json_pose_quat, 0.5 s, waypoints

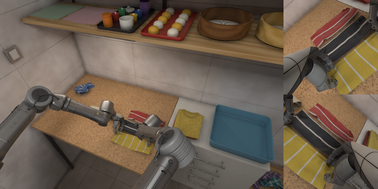R 695 -133 841, -41 0 -91, 91 11 -41, 29, tips 15 28 134, 26 73 136, 7 73 135, -11 43 71. L 695 93 841, -41 0 -91, -91 10 41, 30, tips 15 -28 134, 25 -74 135, 7 -74 135, -11 -43 72. Base. Camera 176 -370 1806, 64 33 -69, 41 -91 -5
{"right": {"position": [0.695, -0.133, 0.841], "rotation": [0.158, -0.653, -0.728, 0.140], "gripper": 0.029, "thumb": [0.015, 0.028, 0.134], "index": [0.026, 0.073, 0.136], "middle": [0.007, 0.073, 0.135], "ring": [-0.011, 0.043, 0.071]}, "left": {"position": [0.695, 0.093, 0.841], "rotation": [0.156, 0.657, -0.724, -0.139], "gripper": 0.030, "thumb": [0.015, -0.028, 0.134], "index": [0.025, -0.074, 0.135], "middle": [0.007, -0.074, 0.135], "ring": [-0.011, -0.043, 0.072]}, "base": [0.000, 0.000, 0.000]}

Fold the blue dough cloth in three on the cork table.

{"right": {"position": [0.709, -0.135, 0.893], "rotation": [0.111, -0.663, -0.735, 0.088], "gripper": 0.030, "thumb": [0.014, 0.027, 0.135], "ring": [-0.011, 0.044, 0.071]}, "left": {"position": [0.714, 0.098, 0.891], "rotation": [0.115, 0.674, -0.725, -0.086], "thumb": [0.015, -0.027, 0.134], "ring": [-0.011, -0.043, 0.071]}}
